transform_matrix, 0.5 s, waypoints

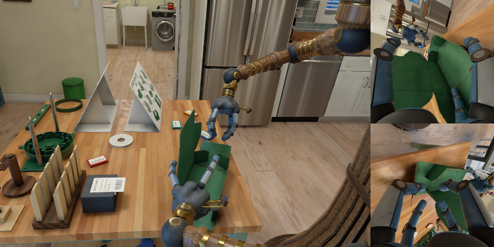R 510 -272 125, 16 61 -78, 66 52 55, 53, tips 0 -37 179, 37 0 179, 0 36 179, -36 0 179. L 607 31 105, -23 -96 -18, -86 29 -43, 195, tips 0 110 179, 110 0 179, 0 -109 179, -102 0 181. Base. Camera 663 789 748, 0 -88 -48, -100 -3 5
right matrix: -0.733 0.660 0.164 0.510 0.601 0.517 0.609 -0.272 0.318 0.545 -0.776 0.125; gripper: 0.053; thumb: 0.000 -0.037 0.179; index: 0.037 0.000 0.179; middle: 0.000 0.036 0.179; ring: -0.036 0.000 0.179
left matrix: -0.462 -0.856 -0.232 0.607 -0.050 0.286 -0.957 0.031 0.885 -0.431 -0.175 0.105; gripper: 0.195; thumb: 0.000 0.110 0.179; index: 0.110 0.000 0.179; middle: 0.000 -0.109 0.179; ring: -0.102 0.000 0.181
base: 0.000 0.000 0.000

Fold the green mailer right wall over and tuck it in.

right matrix: -0.584 0.791 0.183 0.503 0.600 0.268 0.754 -0.314 0.547 0.550 -0.631 0.104; thumb: 0.000 -0.036 0.178; middle: 0.000 0.037 0.179
left matrix: -0.434 -0.869 -0.239 0.606 -0.054 0.290 -0.955 0.029 0.899 -0.401 -0.173 0.095; index: 0.110 0.000 0.178; middle: 0.000 -0.110 0.178; ring: -0.152 0.009 0.150
base: 0.000 0.000 -0.001
